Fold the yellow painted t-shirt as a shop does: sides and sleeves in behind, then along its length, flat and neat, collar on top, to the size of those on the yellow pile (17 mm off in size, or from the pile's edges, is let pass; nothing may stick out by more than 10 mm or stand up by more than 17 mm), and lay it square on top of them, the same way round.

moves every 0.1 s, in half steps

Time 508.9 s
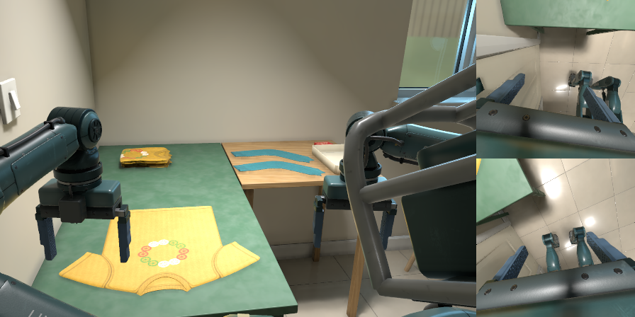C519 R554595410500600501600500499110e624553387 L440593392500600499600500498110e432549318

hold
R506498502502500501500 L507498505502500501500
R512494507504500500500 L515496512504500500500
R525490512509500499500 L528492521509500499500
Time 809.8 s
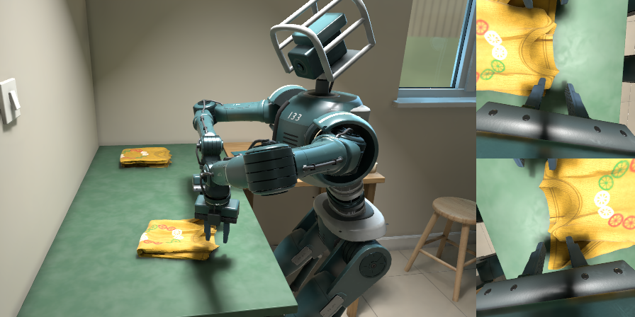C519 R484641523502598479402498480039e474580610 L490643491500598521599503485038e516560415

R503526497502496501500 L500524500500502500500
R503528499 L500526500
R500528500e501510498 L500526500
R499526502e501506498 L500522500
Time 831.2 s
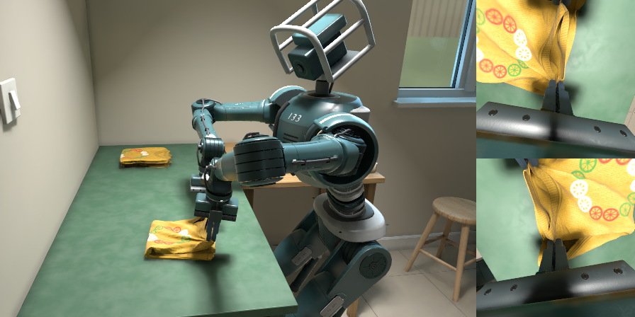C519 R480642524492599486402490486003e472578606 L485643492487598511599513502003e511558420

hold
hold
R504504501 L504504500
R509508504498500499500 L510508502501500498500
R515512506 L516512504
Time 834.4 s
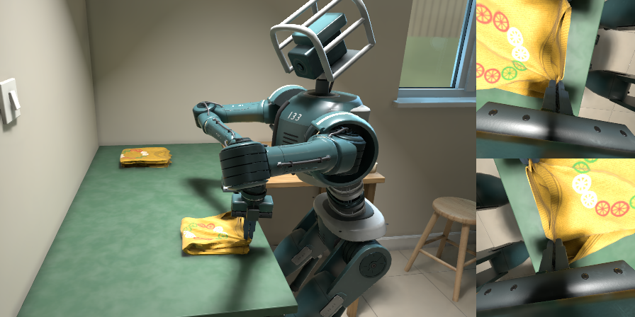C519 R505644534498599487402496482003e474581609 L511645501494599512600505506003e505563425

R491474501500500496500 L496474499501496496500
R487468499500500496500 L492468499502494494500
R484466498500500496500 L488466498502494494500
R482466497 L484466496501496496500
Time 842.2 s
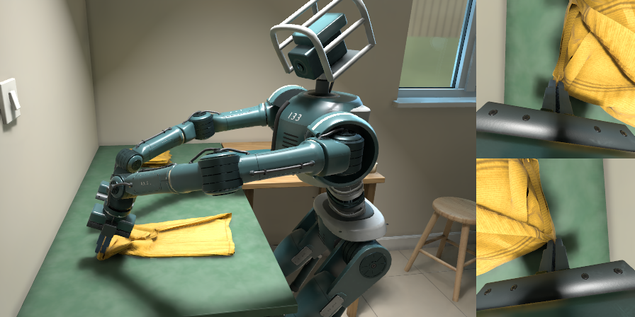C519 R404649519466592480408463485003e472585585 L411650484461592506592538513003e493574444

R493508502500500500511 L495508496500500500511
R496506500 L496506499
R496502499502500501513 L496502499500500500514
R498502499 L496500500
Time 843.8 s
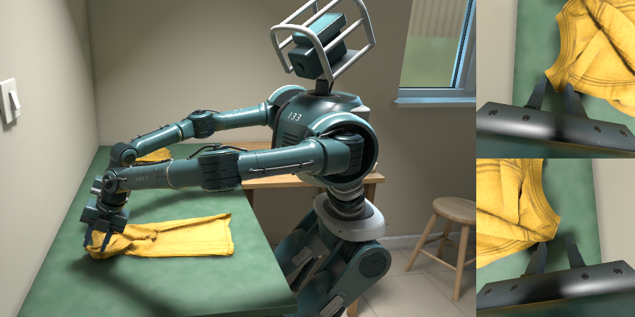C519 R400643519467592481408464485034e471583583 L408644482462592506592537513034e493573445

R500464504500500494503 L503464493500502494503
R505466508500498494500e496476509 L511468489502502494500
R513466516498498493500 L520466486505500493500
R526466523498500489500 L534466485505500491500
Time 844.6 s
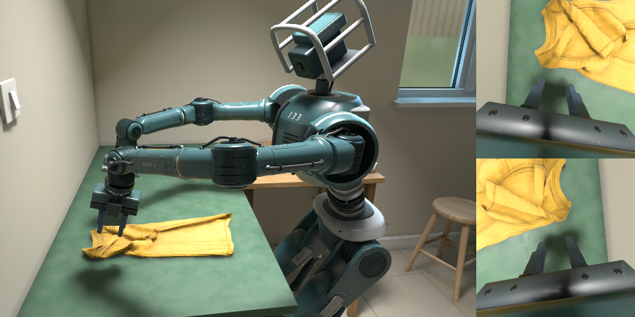C519 R412629529482596478404478484040e471576597 L423630476475596514596523513040e500564432

R553480529497498486500 L560482489507502488500e529482462
R555488525497498486500 L557486492506502490500e531490463
R553490523496498488500e511492545 L553490495508502490500e527496468
R553492523498498489500 L553494497506502490500e526496471
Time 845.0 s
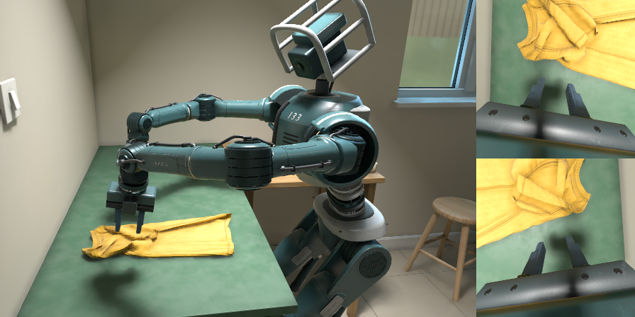C519 R424626534491597476402486483040e473574608 L435627474483597519598515513040e506562424

R555492523498500489500 L555494497506502490500e525496473
R560494521498500489500 L554494499506502490500e527494474
R563494520498498489500 L554494499506502490500e527500474
R559496518498498489500 L553496501505502491500e526500476
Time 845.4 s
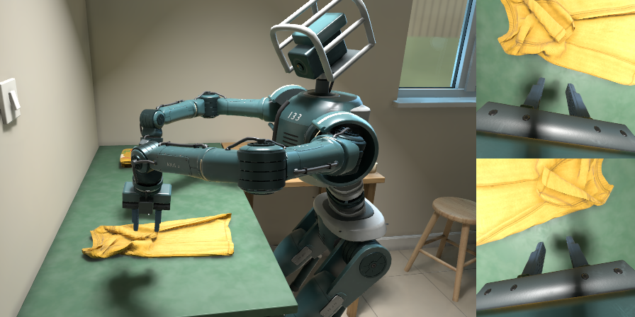C519 R437625539499597474402494482040e476574617 L447626474490597524599507512040e512561418

R556498517497498490500 L551498502505500493500
R550498515498498493500 L542498503503500493500
R543498512500500494500 L535500503503502493500
R531500508500500494500 L527500502
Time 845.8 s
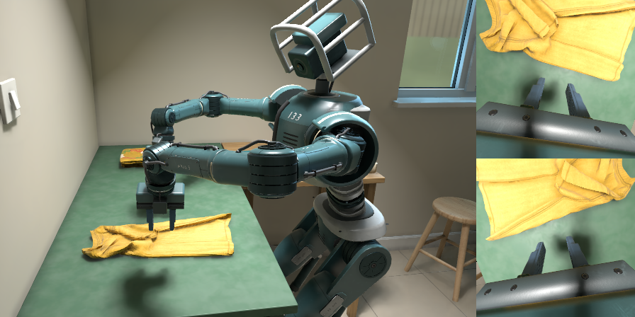C519 R447624542504596474402499482040e479574623 L456626475494596526599503512040e517561414

R523500507500500496500 L519500501501500496500
L508500501
R504500501
hold
L500500500
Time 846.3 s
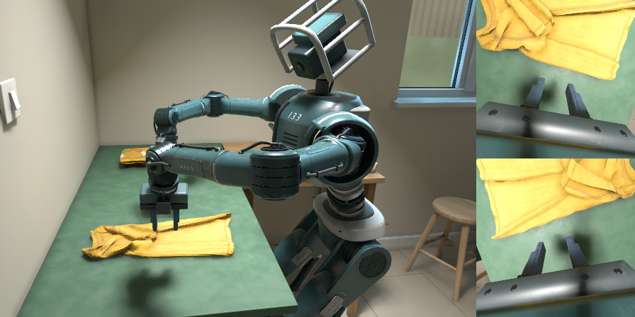C519 R449624543505596473402500482040e480575625 L458626475496596527599501512040e518561413

R498500499
R497500497498504499500
R496502494497510497500
R494502493497518497500
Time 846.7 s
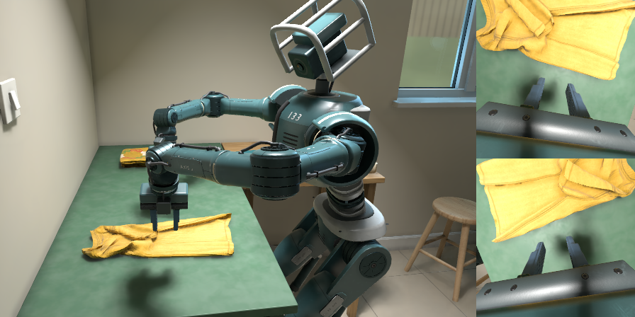C519 R449625542505596472401501487040e480575625 L458626475496596527599501512040e518561413

R494502489495522496500
R492502486493526495500
R492504486493530495500
R492504486494532493500e500500500
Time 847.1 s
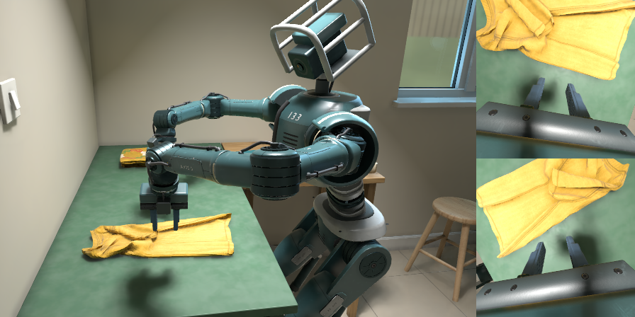C519 R447625539502594467400505508040e480576625 L458626475496596527599501512040e518561413

R490504486492532493500
R490504486492530493500
R492506486492530493497
R491506484492530493500
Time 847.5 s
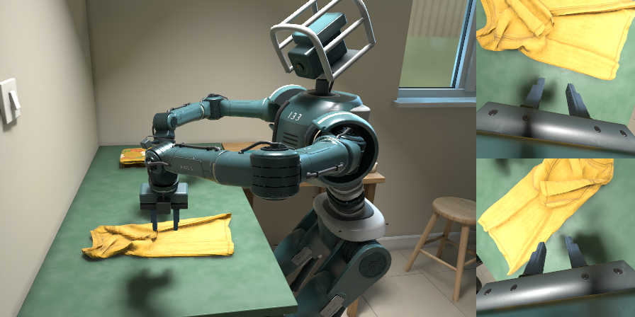C519 R445626536499592461405512530037e480577625 L458626475496596527599501512040e518561413

R491506484492530493500
R493506485492530493500
R493508485493530491500
R492508486491530490500
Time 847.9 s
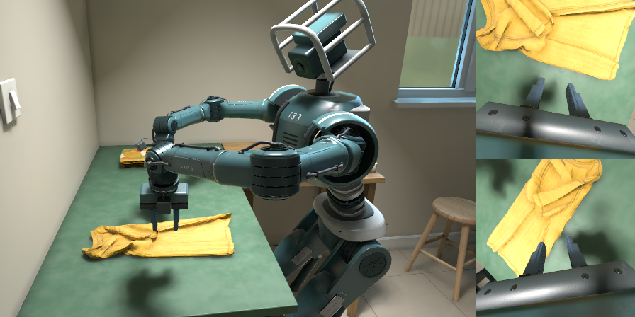C519 R443628533496590457415520549037e480579624 L458626475496596527599501512040e518561413

R492506486491530490500e500502500
R493508485491528490500
R494506483491528490500
R493508485492528488500
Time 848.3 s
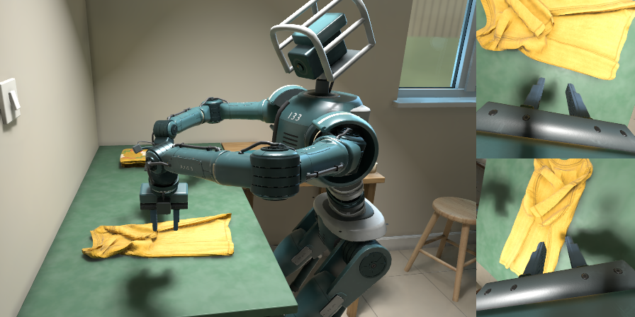C519 R442629529493587452430530565037e479580624 L458626475496596527599501512040e518561413

R495508485492528488497
R493508485491528490497
R493508485491528490500
R495510485492528488500
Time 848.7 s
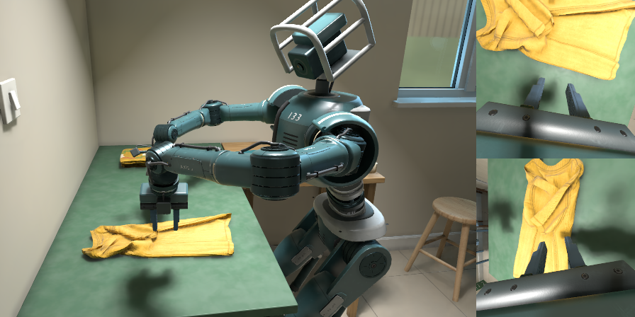C519 R440631526490585448448540575034e479583623 L458626475496596527599501512040e518561413

R496510483492528488500
R494510483490528488500
R494512483490528488500e500508496
R495512485490528488500e498502495
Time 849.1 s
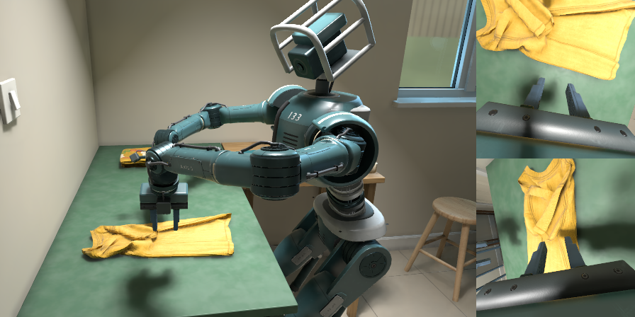C519 R439633522487582444469550581034e479585621 L458626475496596527599501512040e518561413

R495512485490528488500e500508496
R495512485490526488500
R496514483490526488500
R496514483490526486500
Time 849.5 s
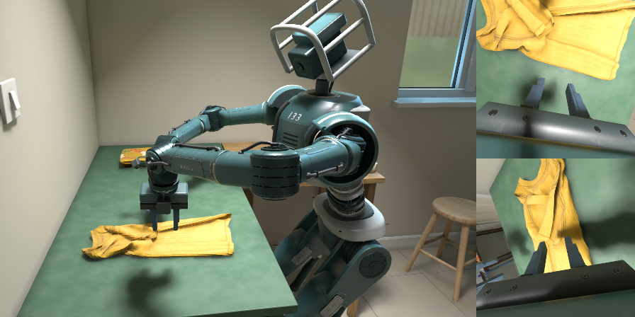C519 R438636519483579441491558581034e479587620 L458626475496596527599501512040e518561413

R496514483490526486500
R496514483488526487500
R496516483488526487497
R496514483490524488500
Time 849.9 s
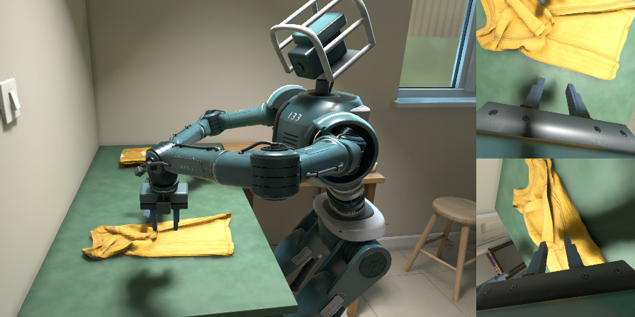C519 R437639515480576438513565575031e479591618 L458626475496596527599501512040e518561413

R498512484492520488500
R498508489493516491500
R498506495496510494500
R501504498497506497500
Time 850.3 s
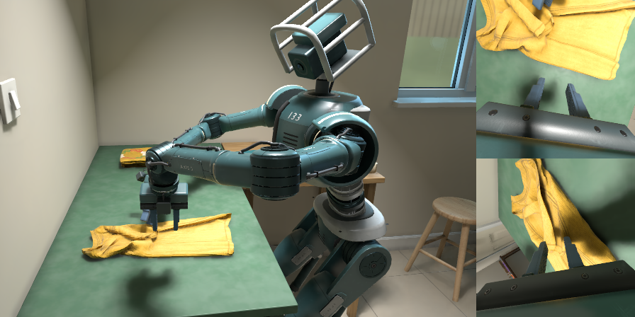C519 R437641513478575437525567570031e479594616 L458626475496596527599501512040e518561413

hold
R500500500500500500500
hold
hold
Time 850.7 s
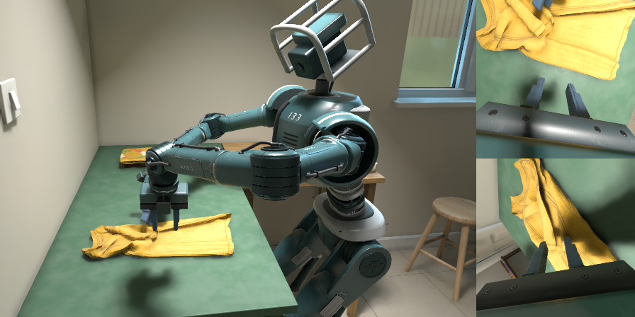C519 R437641513478574437525567570031e479594617 L458626475496596527599501512040e518561413

R499500497503498499500
R496500494504498500500
R492502493507496498500
R491504490510494497500
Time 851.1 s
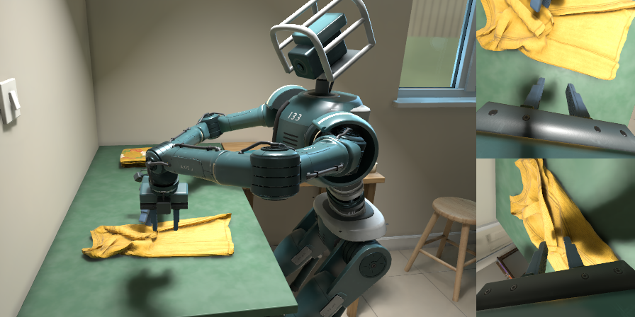C519 R436641512480577440524564573031e478593614 L458626475496596527599501512040e518561413

R491504490508494497500
R494504489507496498500
R493504491507498498500
R494506489507498498500
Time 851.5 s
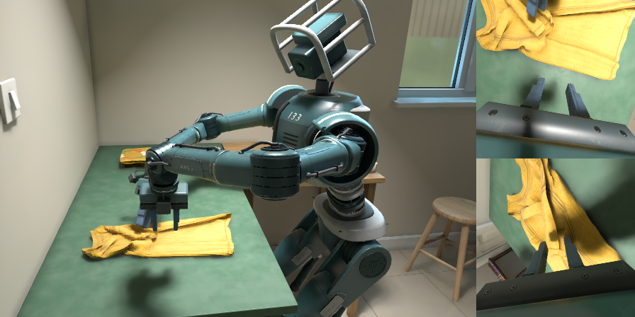C519 R434642510483581443523559577031e476592609 L458626475496596527599501512040e518561413

R495512490505500498500
R497516490505500498500e495498481
R499518491e496498483
R497516490502500501500
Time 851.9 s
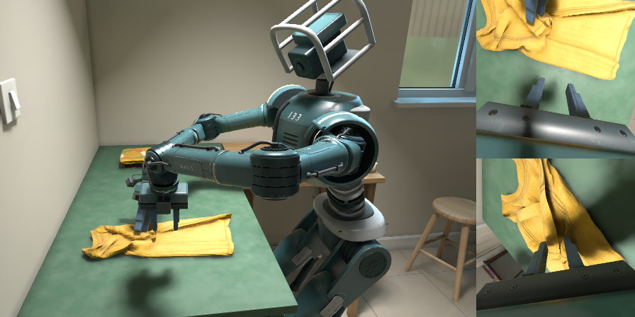C519 R434646507484583446523556579031e475592605 L458626475496596527599501512040e518561413

R498514489
R497508486
R496506481501500498500
R495504481
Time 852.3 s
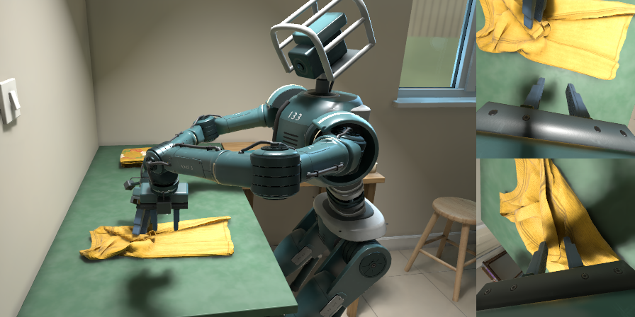C519 R433647504484583447524556580031e475592601 L458626475495596527599501512040e518561413

R494504483
R496504488
R499504491
hold
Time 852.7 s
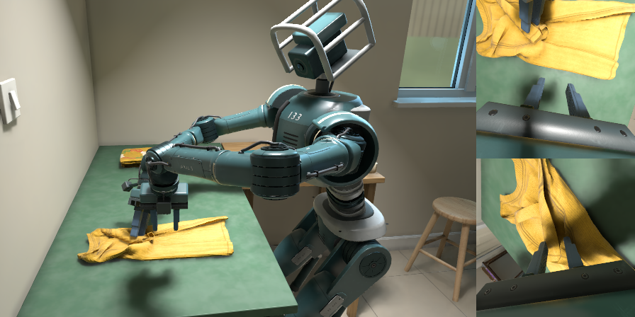C519 R432646502485583447524556580031e474593598 L458626475496596527599501512040e518561413

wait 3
R497500501
R497496503
R494492504
R492490503
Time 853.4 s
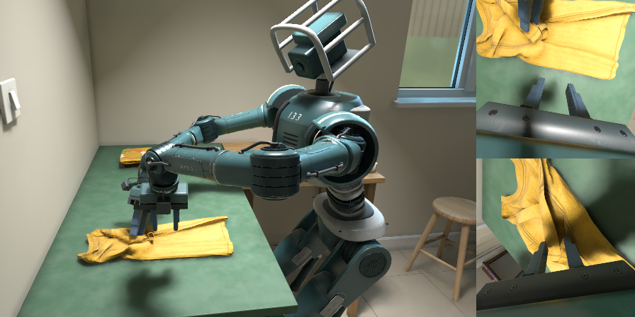C519 R432646502485583447524556580031e474592598 L458626475496596527599501512040e518561413

R490492503
R492498503
R492502503
R492506503
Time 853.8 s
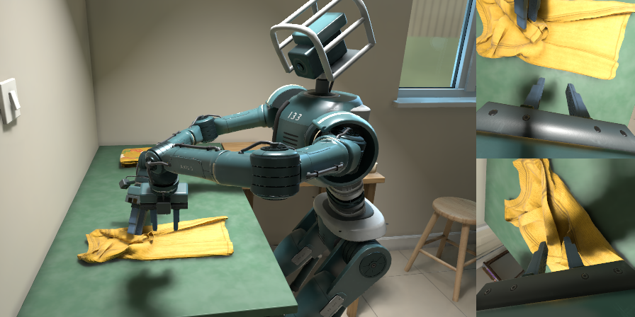C519 R430645503485583447524556580031e474592598 L458626475496596527599501512040e518561413

R493508502
R495508502
R497506501
hold
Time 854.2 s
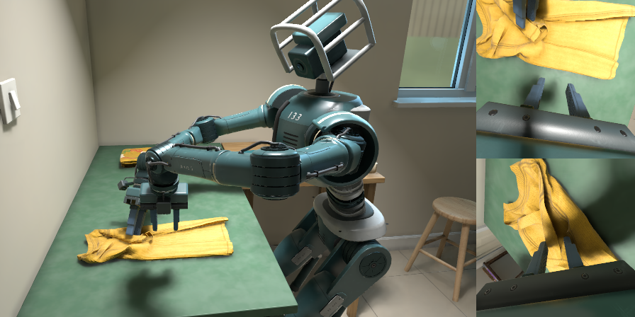C519 R429646503485583446524556580031e474593598 L458626475495596527599501512040e518561413

hold
R499502502500500500497
hold
hold
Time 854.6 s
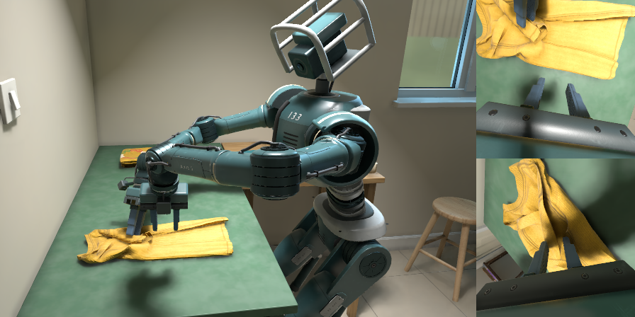C519 R429646503485583446524556580028e474593598 L458626475496596527599501512040e518561413

R500502500500500500497
R500504500
R500504500500500500497
R500502500500500500495
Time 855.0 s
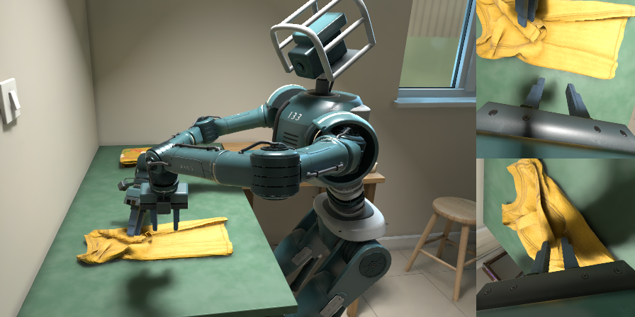C519 R429647504485583446524556580020e474593598 L458626475496596527599501512040e518561413

R500502500500500500490
hold
R500500500500500500510
hold
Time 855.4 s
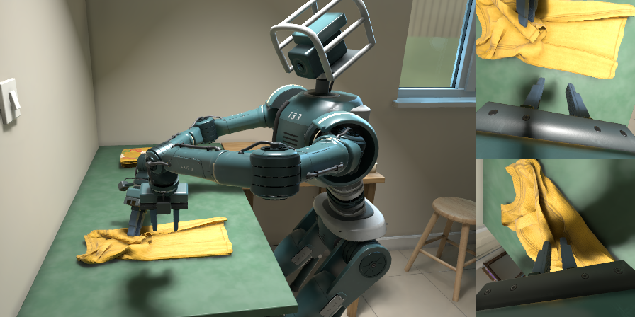C519 R429647504485583446524556580022e474593598 L458626475496596527599501512040e518561413

hold
hold
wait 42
R500502500500500500495
hold
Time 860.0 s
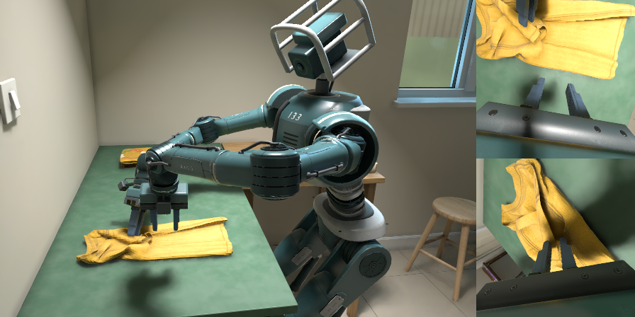C519 R429647504485583447524556580017e474593598 L458626475496596527599501512040e518561413

hold
hold
R500502500500500500497
hold
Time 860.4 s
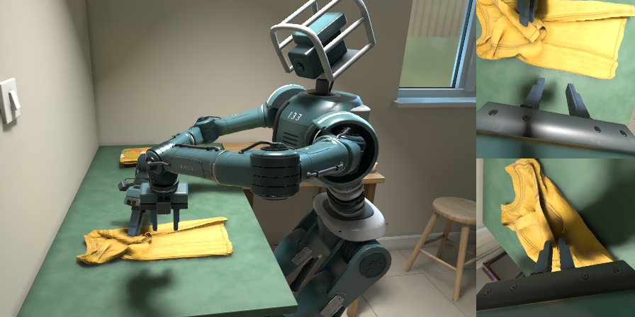C519 R429647504485583447524556580014e474593598 L458626475496596527599501512040e518561413

hold
hold
R500500500500500500497
hold
R500502500500500500496
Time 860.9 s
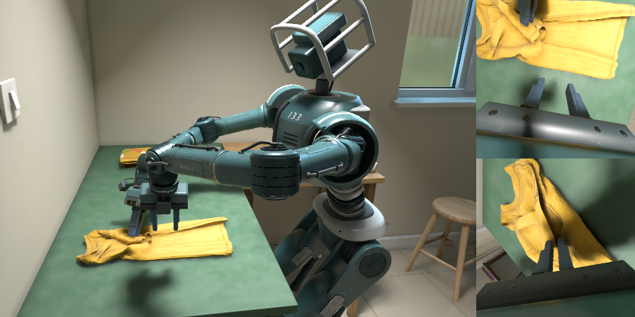C519 R429647504485583447524556580011e474593598 L458626475496596527599501512040e518561413

R499502502
R501504503500500500497
hold
hold
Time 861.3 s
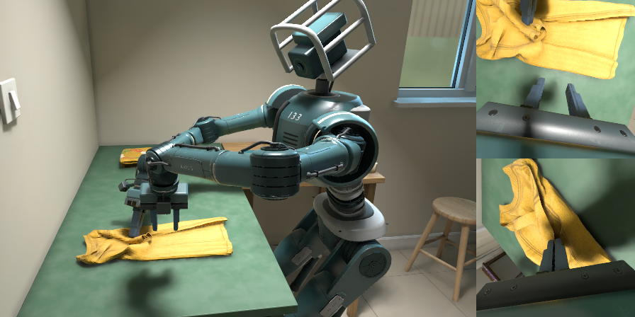C519 R429648504485583447524556580002e474593599 L458626475496596527599501512040e518561413

hold
hold
R500500500500500500504
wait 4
R496496499502500501500
R495490496504498501500
R493482495506498500500
R491476496508498501500
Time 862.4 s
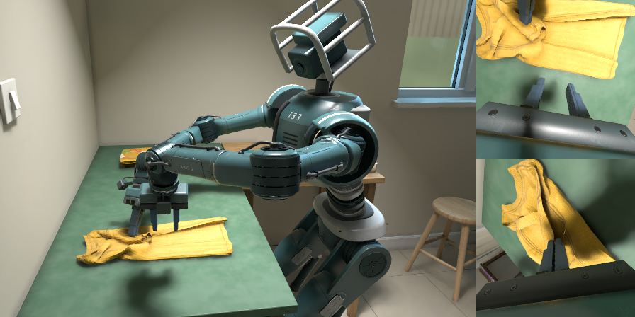C519 R428646504485585449523553581002e474592597 L458626475496596527599501512040e518561413

R489472496508498501500
R489472496510496502500
R486472497510496502500
R488472498510496502500
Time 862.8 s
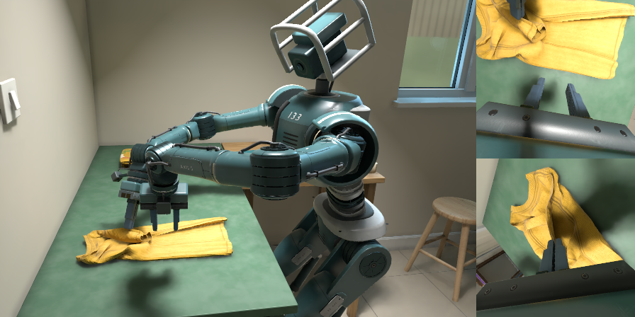C519 R425640503485588454520548585002e472587593 L458626475496596527599501512040e518561413

R487472501511496504500
R486472503513496505500e494466483
R483472506513494505500
R483474511511494504500
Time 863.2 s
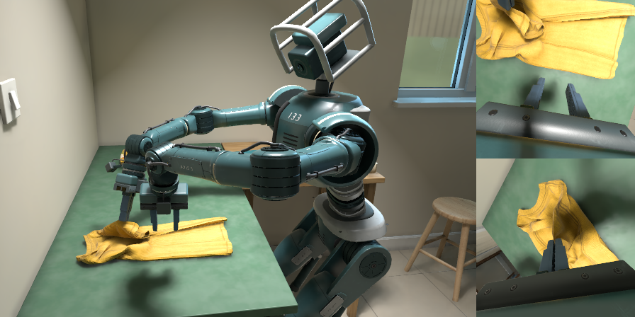C519 R422634503484591462516540590002e471581589 L458626475496596527599501512040e518562413

R484474513509494505500
R485476516509494505500
R485480516509494505500
R489484517507492505500
